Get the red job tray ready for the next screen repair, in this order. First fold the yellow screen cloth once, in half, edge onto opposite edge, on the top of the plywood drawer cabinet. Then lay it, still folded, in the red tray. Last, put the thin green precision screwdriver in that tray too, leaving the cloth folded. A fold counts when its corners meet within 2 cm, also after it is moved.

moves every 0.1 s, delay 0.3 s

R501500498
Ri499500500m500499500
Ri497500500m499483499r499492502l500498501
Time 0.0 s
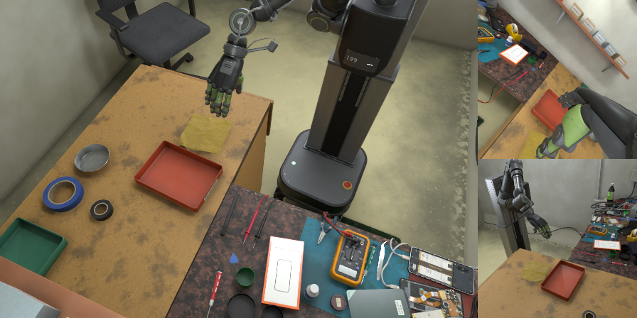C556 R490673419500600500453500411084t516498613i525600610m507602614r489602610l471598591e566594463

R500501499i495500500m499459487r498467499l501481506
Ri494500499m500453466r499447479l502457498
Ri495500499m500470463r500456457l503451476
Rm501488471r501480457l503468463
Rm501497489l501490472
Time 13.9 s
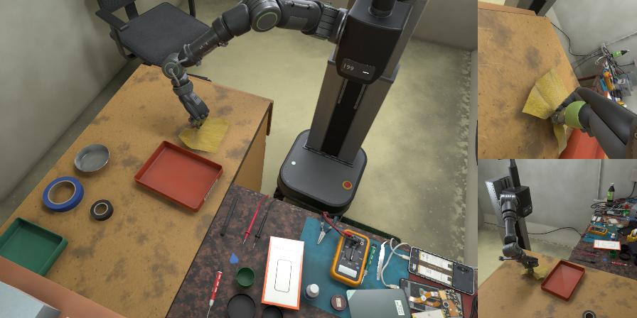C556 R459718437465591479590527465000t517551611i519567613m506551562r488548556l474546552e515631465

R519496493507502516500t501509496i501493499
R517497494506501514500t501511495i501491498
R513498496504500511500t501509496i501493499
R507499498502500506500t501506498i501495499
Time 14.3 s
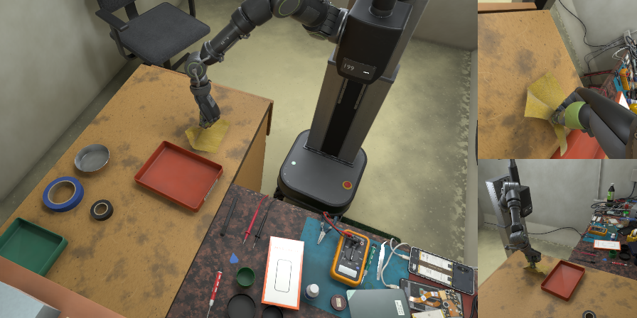C556 R465715434445583487581548466000t517551611i519567613m506551561r488548555l474546551e527618461

R503500498
Rl500500501
hold
hold
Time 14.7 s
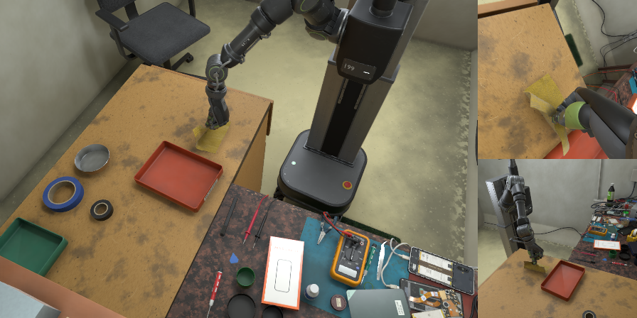C556 R470714433433574492572562469000t516551611i519567613m506551561r488548555l474546551e537613457

Ri500496499
hold
R499501498
hold
Rr500500501
hold
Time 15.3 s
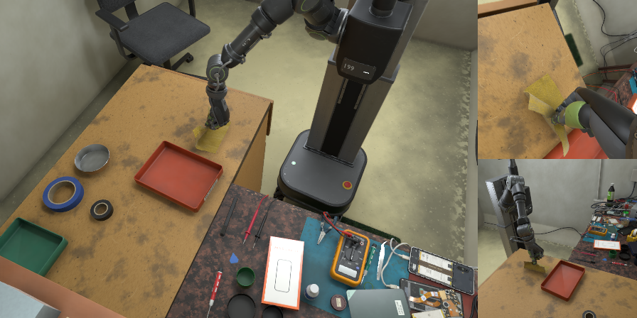C556 R471714433433574492572562469000t516550611i519566613m506551561r488548555l474546551e537613457

R501500499
hold
R503501498502501502500
R508503496503501507500
R514506495505501511500
R517507494506502515500
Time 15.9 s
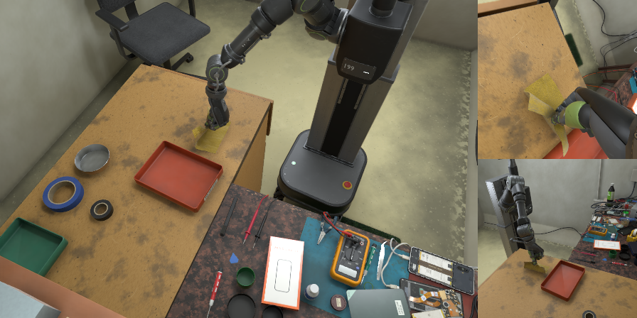C556 R470714433433574492572562469000t516550611i519566613m506551561r488548556l474546552e537613457

R517510494507502516500
R516512494507501515500
R514512495506501513500
R512512496505501511500
